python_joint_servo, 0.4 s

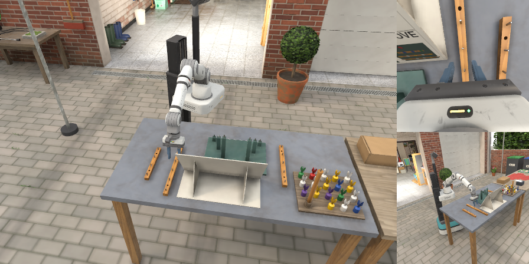R joints 72 52 64 1 51 -4, 293 -703 88, 9 -22 -97, -93 -36 -1, 42. Torso joints 422. Base. Camera 975 -1566 1126, -41 67 -62, 86 51 -1
arm.servo_j([1.256, 0.904, 1.110, 0.022, 0.892, -0.062])
arm.gripper.move(0.042)
torso.move(0.422)
base.move(0.000, 0.000, 0.000)

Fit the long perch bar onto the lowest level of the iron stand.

arm.servo_j([1.255, 0.910, 1.122, 0.020, 0.870, -0.061])
